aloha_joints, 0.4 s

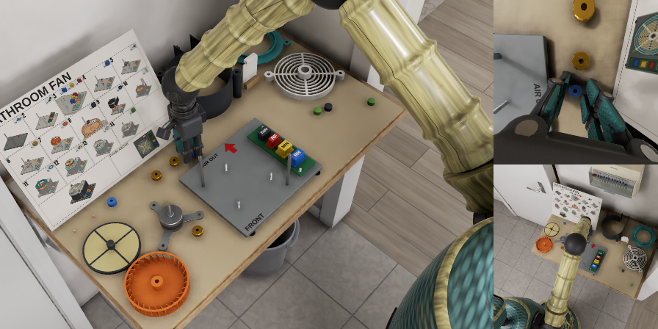R joints 128 11 5 94 -18 -36 -51, 803 -276 885, 0 0 -100, 87 -49 0, 29. Torso joints 649. Base. Camera 242 423 2008, 29 -52 -80, -87 -49 0
[2.239, 0.190, 0.087, 1.634, -0.318, -0.623, -0.894, 0.26, 0.649, 0.000, 0.000, 0.000]

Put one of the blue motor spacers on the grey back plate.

[2.234, 0.189, 0.086, 1.633, -0.314, -0.621, -0.888, 0.00, 0.649, 0.000, 0.000, 0.000]
